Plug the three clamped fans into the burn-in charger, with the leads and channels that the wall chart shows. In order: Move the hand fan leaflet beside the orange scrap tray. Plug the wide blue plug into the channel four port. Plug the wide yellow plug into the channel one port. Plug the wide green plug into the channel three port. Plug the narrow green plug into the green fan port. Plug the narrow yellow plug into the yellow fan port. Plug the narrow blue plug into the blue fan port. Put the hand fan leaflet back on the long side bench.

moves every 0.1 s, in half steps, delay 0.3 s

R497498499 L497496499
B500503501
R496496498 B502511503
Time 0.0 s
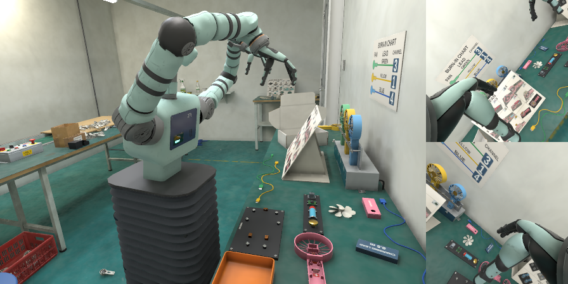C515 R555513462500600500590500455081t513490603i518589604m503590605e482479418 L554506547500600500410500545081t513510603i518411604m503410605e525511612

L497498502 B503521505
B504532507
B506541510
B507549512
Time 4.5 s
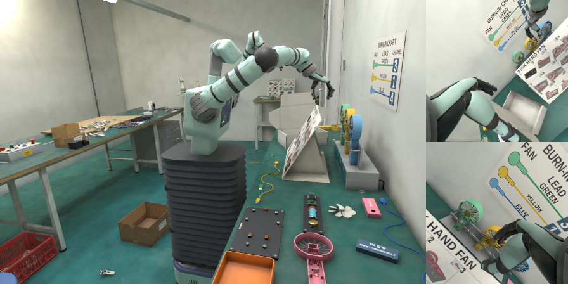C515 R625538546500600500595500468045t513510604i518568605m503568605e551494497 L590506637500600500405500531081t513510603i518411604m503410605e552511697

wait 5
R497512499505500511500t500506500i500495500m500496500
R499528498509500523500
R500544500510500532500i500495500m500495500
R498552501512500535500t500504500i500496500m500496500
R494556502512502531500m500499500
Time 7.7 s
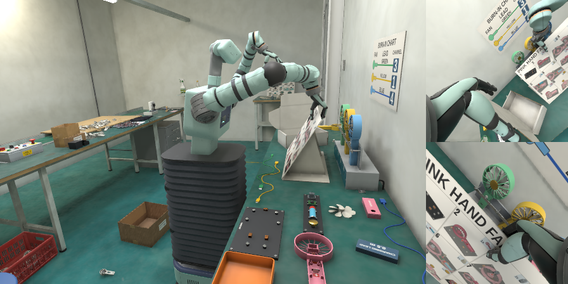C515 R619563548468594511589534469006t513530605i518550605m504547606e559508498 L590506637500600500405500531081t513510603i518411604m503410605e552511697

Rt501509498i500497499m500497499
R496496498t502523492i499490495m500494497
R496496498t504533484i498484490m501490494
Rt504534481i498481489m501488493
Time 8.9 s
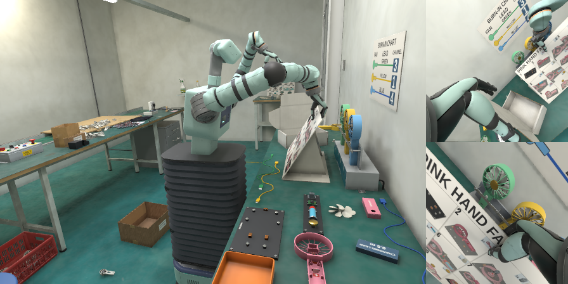C515 R619563548468594511589534469000t512534604i518543605m502544605e558507497 L590506637500600500405500531081t513510603i518411604m503410605e552511697

R456468513
R457464512
R457466512e492488496
R456470513e491488494
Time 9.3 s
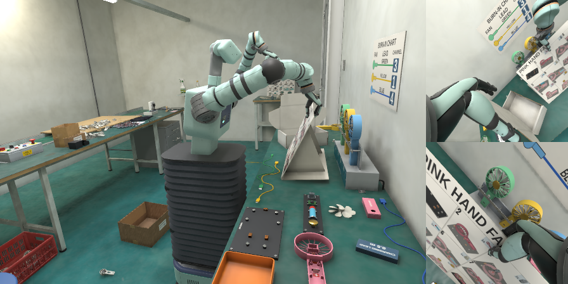C515 R612560550468594511589534470000t512534604i518543605m502543605e556504495 L590506637500600500405500531081t513510603i518411604m503410605e552511697

R454474515
R451474514
R451476514
R453478513
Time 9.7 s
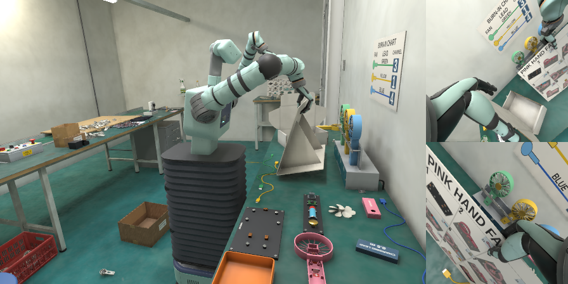C515 R603554553469594511589533470000t513534604i518543605m502542605e553500493 L590506637500600500405500531081t513510603i518411604m503410605e552511697

R453478513
R451478514
R451478514
R453478516501498502500
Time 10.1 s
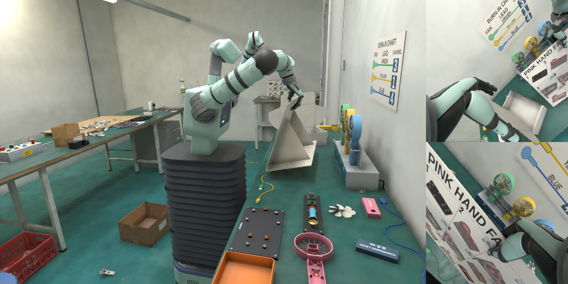C515 R592549557469594511589533470000t513534604i518543605m502542605e550495492 L590506637500600500405500531081t513510603i518411604m503410605e552511697

R453478516t503531482i498480488m503488493
R453478513
R462482509
R475486505
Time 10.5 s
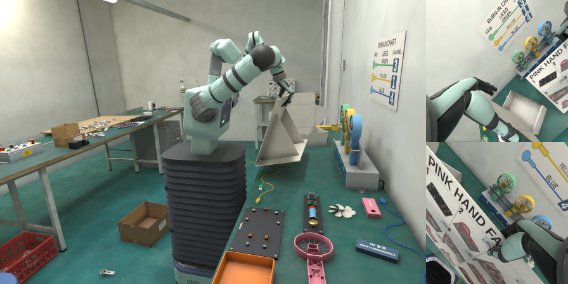C515 R583546560468594511589534470000t513534604i518543605m502542605e548492492 L590506637500600500405500531081t513510603i518411604m503410605e552511697

R487490502
hold
R497496499
hold
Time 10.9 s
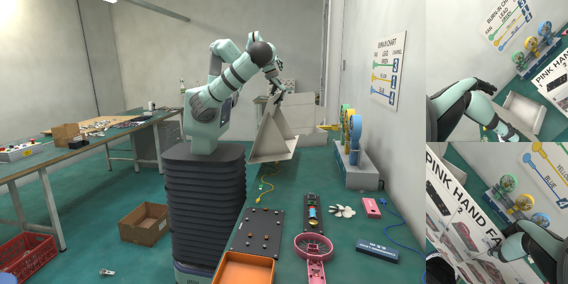C515 R575542563468594512589534471000t513534604i518543604m502542605e546490493 L590506637500600500405500531081t513510603i518411604m503410605e552511697

hold
hold
B500499500
B500495500
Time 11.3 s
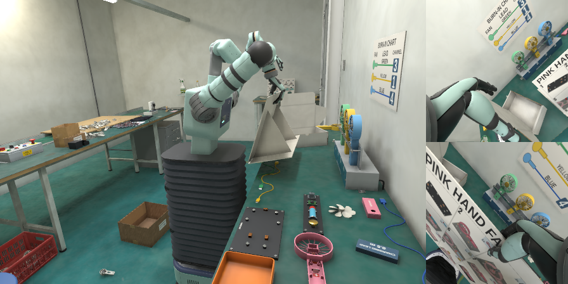C515 R575542563468594512589534471000t513534604i518543604m502542605e546489493 L590506637500600500405500531081t513510603i518411604m503410605e552511697

B500489500
B500483500
B500477500
Rt502532482i498481489m502487493 B499471501
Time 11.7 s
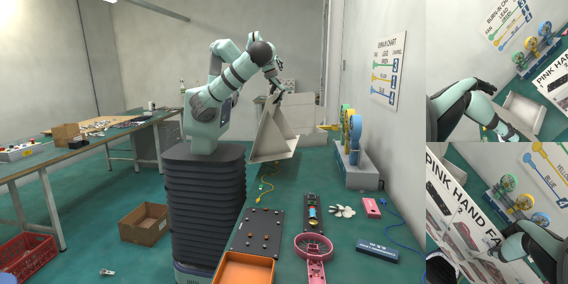C515 R575542562468594511589534470000t513534604i518543604m502542605e545490490 L590506636500600500405500531081t513510603i518411604m503410605e551511695

B499465501
B500460500
Rm500488493 B500456500
B499451501
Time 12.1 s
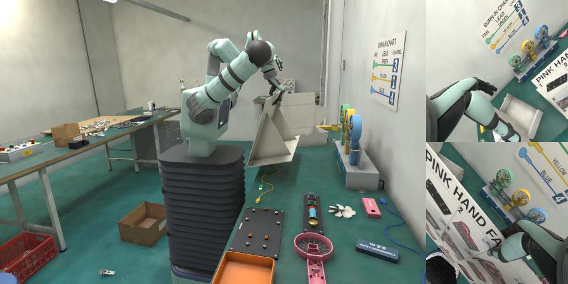C515 R571542551468594512589534471000t513534604i518543604m503543605e541490478 L586506625500600500405500531081t513510603i518411604m503410605e547511683

B499447501
B499443500
B499439500
B499436501
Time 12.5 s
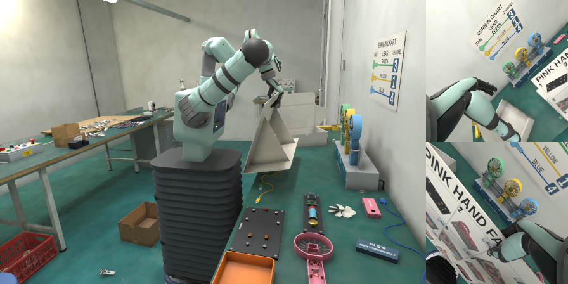C515 R566542535467594511589534471000t513534604i518543604m505543605e536490464 L581506609500600500405500531081t513510603i518411604m503410605e542511669

B499433501
B499431501
B499430501
B499428500
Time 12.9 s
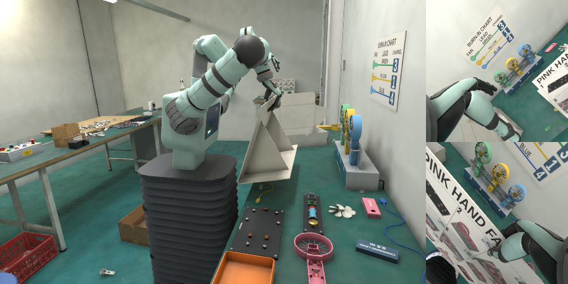C515 R557542510468594511589534471000t513534604i518543604m505543605e528489439 L572506584500600500405500531081t513510603i518411604m503410605e533511644

B499427500
B499427501
B499428501
B499428501
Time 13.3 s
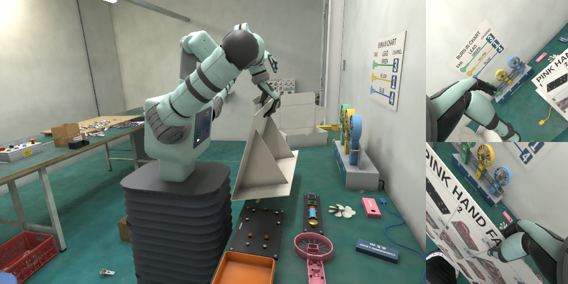C515 R547542481468594511589534471000t513534604i518543604m505543605e518489410 L562506555500600500405500530081t513510603i518411604m503410605e523511615

B499429501
B499431501
B499433500
B500436500
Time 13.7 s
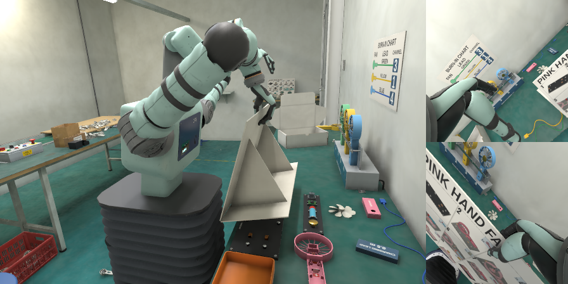C515 R536542447467594511589534471000t513534604i518543604m505543605e506489373 L550506521500600500405500530081t513510603i518411604m503410605e510511577

B500439501
B499443501
B499447501
B499450500
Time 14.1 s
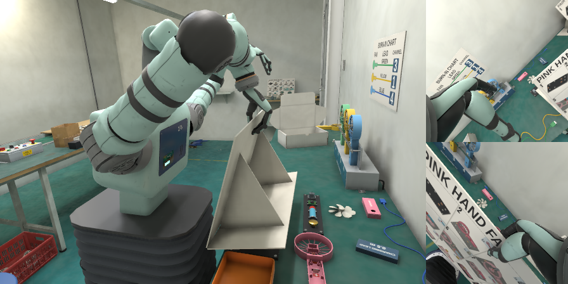C515 R527542419468594511590534472000t513534604i518543604m505543605e497489346 L541506493500600500405500530081t513510603i518411604m503410605e501511550

B499455500
B499460501
B500465501
B500471500
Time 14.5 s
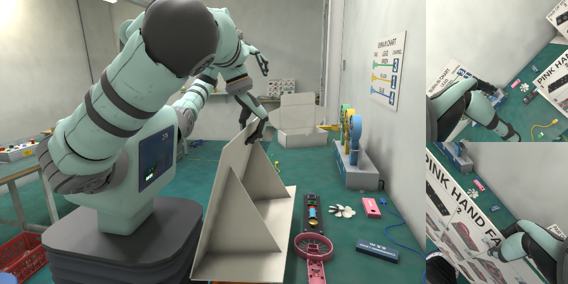C515 R519542397467594511590534472000t513534604i518543604m505543605e491489325 L534506472500600500405500530081t513510603i518411604m503410605e494511529

B500477500
B500482500
B500488500
B500494500
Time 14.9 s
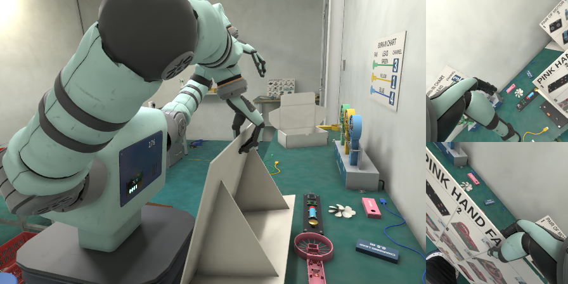C515 R515542383467594511590534472000t513534604i518543604m505543605e487489313 L529506458500600500405500530081t513510603i518411604m503410605e490511517

Rt503532482i498482490m500487492
hold
hold
hold
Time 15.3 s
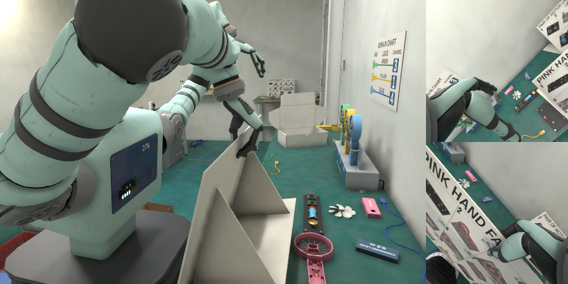C515 R514542379468594511590534472000t513534604i518543604m505543605e486489309 L528506453500600500405500530081t513510603i518411604m503410605e489511514

hold
hold
hold
hold
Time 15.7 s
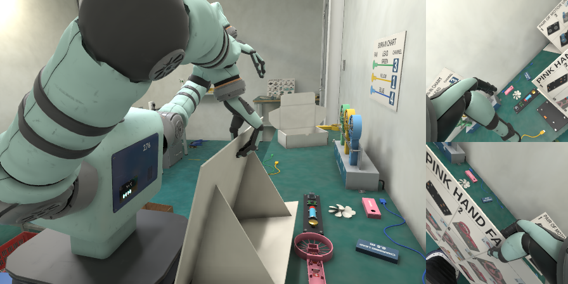C515 R514542380467594511590534472000t513533604i518543604m502542605e486489309 L528506454500600500405500530081t513510603i518411604m503410605e489511514

R497498499
R492512498500502500500
R486522497
R489516498498502501500
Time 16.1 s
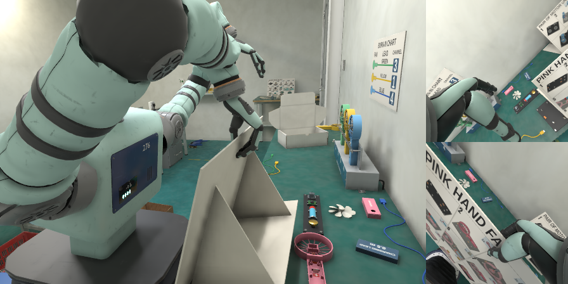C515 R514542380467594511590534472000t513533604i518543604m502542605e486489309 L528506454500600500405500530081t513510603i518411604m503410605e489511514

hold
hold
hold
R496502498t501527486i498486493m502489493
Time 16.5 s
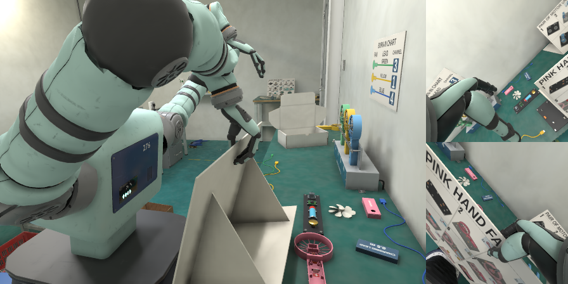C515 R512546380467594511589534470000t513533604i518543604m502542605e487491309 L528506454500600500405500530081t513510603i518411604m503410605e489511514

R498510497501500497500t500524489i499489494m502490494
R505512494t500521491i498490496m502491495
R516512491t499519492i497492496
R520510491t499518492m502492495
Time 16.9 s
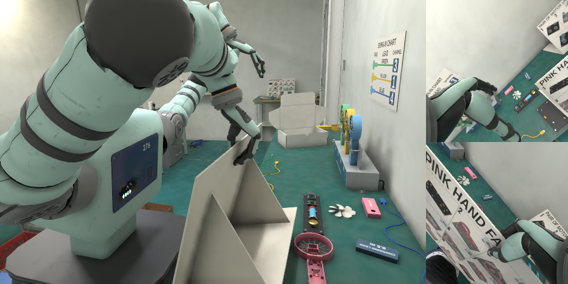C515 R512547380467594511589534470000t513533604i519543605m503542605e487491309 L528506454500600500405500530081t513510603i518411604m503410605e489511514

R520510491t499517493i500493496m498493496
R520508491t499516493i500494497m497494497
R520508491t500516494
R520508491t500515494m500493496
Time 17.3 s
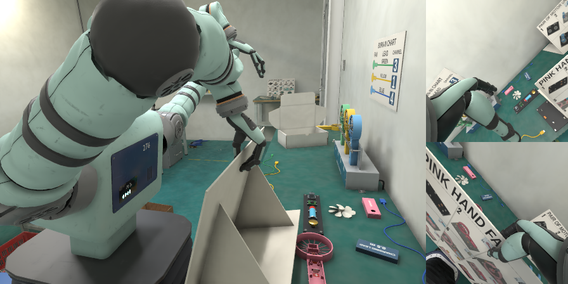C515 R516550378468594511589534470000t512533605i517543604m507543605e488493309 L528506454500600500405500530081t513510603i518411604m503410605e489511514

R519510489t500514495m501492496
R520510491
R520510491
R514506493t501514495i500494498m500493496
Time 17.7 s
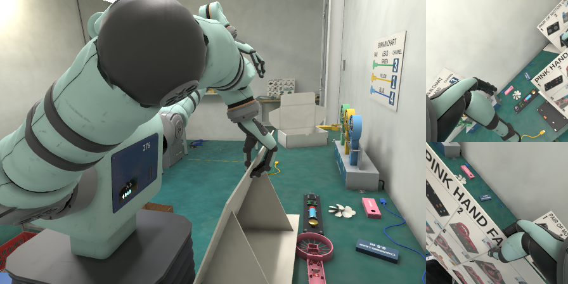C515 R521553377468594511589534470000t512533604i517544604m503543605e489495308 L528506454500600500405500530081t513510603i518411604m503410605e489511514

R508504494
hold
R499500498
hold
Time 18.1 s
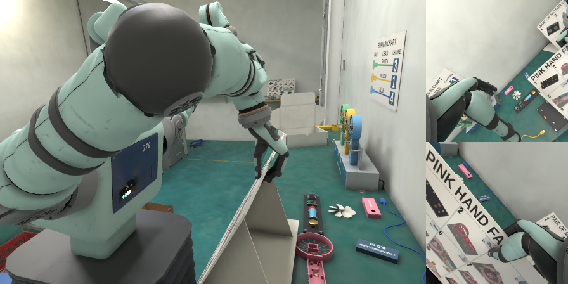C515 R526556375468594511589534470000t512533604i518544605m503543605e491497308 L528506454500600500405500530081t513510603i518411604m503410605e489511514

hold
R499498498
hold
hold
